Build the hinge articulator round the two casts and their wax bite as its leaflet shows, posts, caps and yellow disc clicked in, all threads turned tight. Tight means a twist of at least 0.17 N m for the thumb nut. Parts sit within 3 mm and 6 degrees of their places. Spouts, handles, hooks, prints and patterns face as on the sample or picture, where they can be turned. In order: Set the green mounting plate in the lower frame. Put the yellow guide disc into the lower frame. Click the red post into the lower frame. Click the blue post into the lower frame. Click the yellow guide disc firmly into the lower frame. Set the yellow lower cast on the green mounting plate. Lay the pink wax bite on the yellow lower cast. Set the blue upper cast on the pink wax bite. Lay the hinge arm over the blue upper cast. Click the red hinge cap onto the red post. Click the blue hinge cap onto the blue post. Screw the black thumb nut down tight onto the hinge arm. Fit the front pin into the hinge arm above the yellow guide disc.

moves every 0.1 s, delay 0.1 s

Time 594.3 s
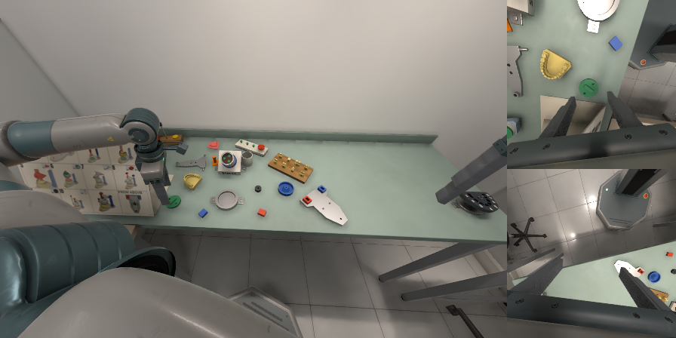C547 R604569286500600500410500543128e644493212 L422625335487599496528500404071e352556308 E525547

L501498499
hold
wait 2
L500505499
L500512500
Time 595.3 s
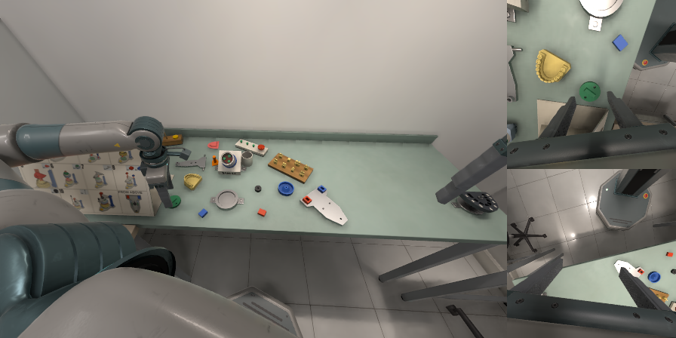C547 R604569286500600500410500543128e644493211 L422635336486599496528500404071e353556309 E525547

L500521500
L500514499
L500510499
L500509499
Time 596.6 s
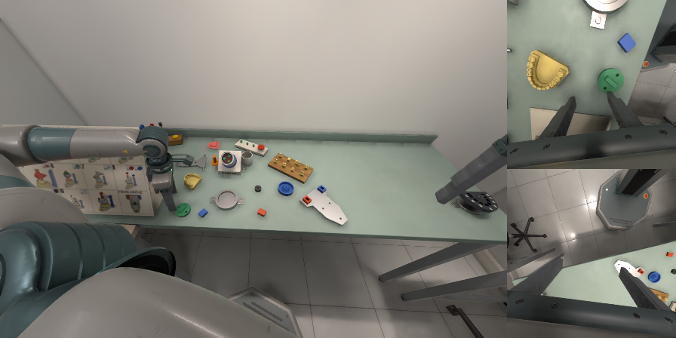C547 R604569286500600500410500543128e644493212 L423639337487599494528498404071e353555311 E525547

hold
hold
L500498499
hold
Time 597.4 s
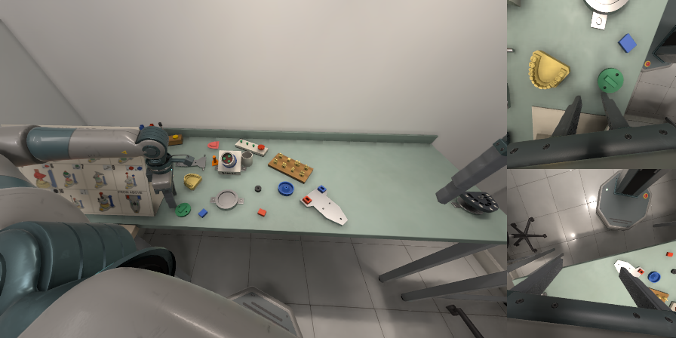C547 R604569286500600500410500543128e644493211 L423638337487599496529500404020e353555311 E525547

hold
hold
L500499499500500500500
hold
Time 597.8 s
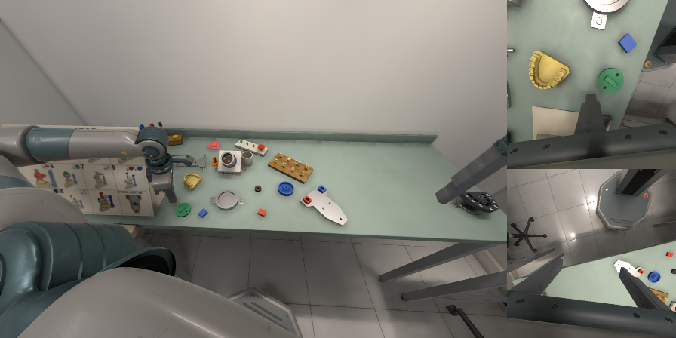C547 R604569286500600500410500543128e644493211 L423638337487599496529500404000e353555311 E525547

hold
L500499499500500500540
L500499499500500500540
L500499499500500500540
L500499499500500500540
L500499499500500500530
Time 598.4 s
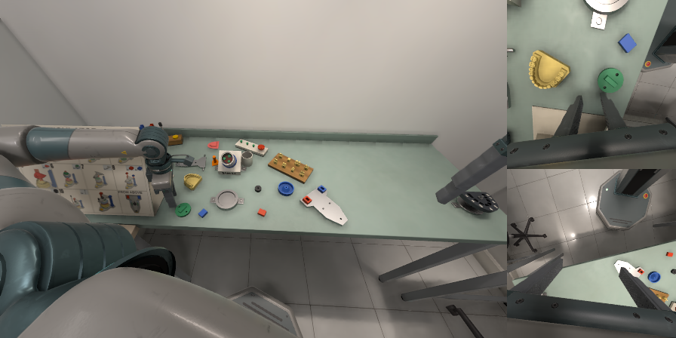C547 R604569286500600500410500543128e644493211 L423638337487599496529500404068e353555311 E525547

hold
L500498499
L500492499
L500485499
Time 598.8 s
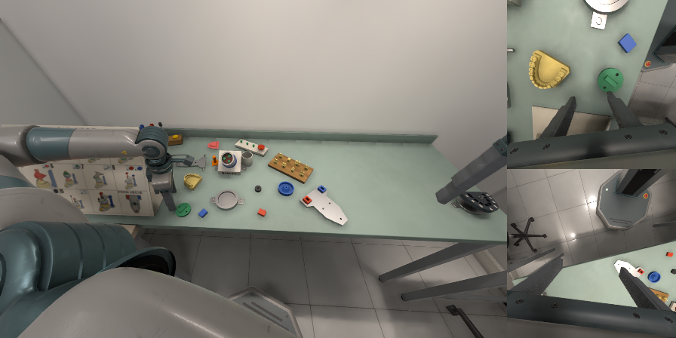C547 R604569286500600500410500543128e644493211 L423638337487599496529500404070e353555311 E525547

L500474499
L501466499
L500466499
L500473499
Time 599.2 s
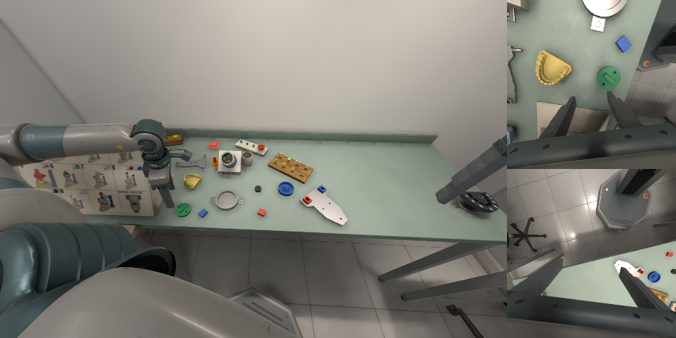C547 R604569286500600500410500543128e644493212 L423629337487599496529500404070e352555309 E525547

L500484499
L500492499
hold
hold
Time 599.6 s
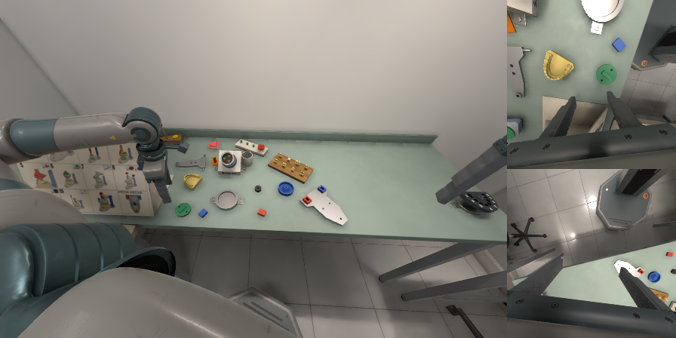C547 R604569286500600500410500543128e644493212 L423625337487599496529500404070e352555309 E525547

hold
L503498496500495501500
L507497494500489502500
L511496490499479503500
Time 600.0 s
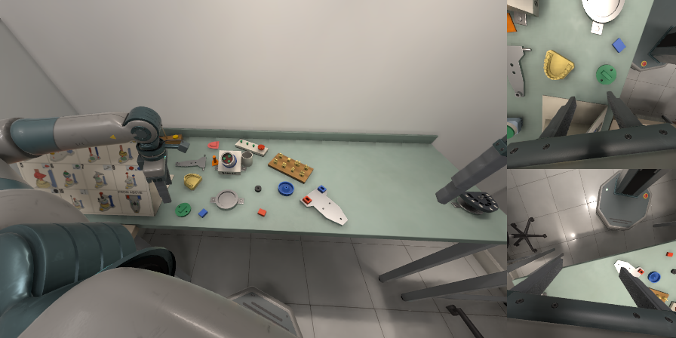C547 R604569286500600500410500543128e644493212 L424624336486599495533500406070e353554310 E525547

L515495487497470505500
L517495484496462506500
L519495482495458506500
L520495482495459505500
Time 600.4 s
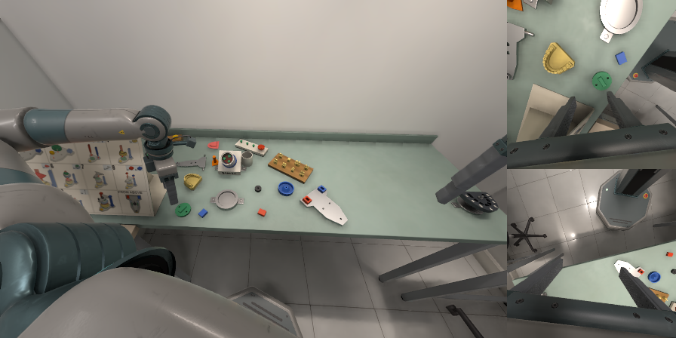C547 R604569286500600500410500543128e644493211 L429623332484598486565500424070e358549318 E525547

L519497483495463504500
L514502487496473503500
L509507491498484502500
hold
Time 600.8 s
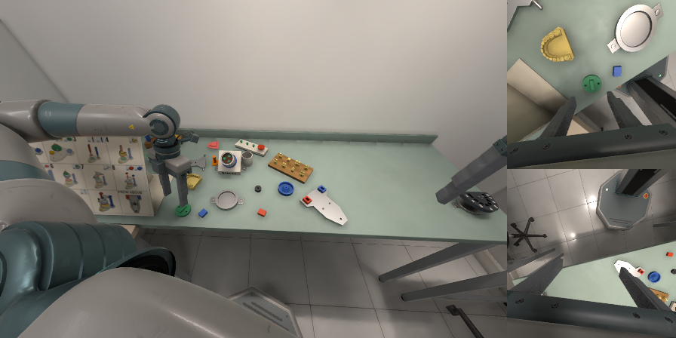C547 R604569286500600500410500543128e644493211 L433624327486596476587500450070e361548323 E525547

L502504498500497500500
L500501499
hold
hold
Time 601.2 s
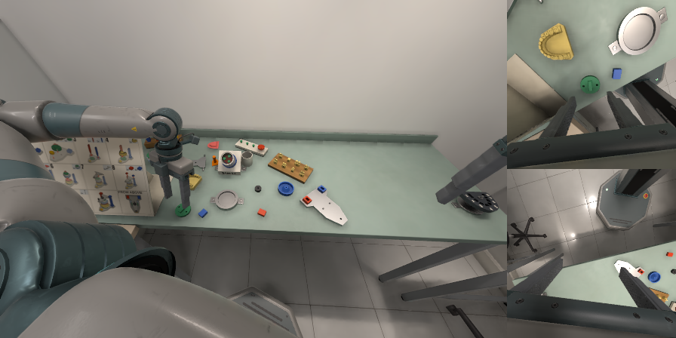C547 R604569286500600500410500543128e644493211 L434625327487596476588500453070e361548323 E525547

L500499499
L500503499
L500511499
L500522500
L500531500
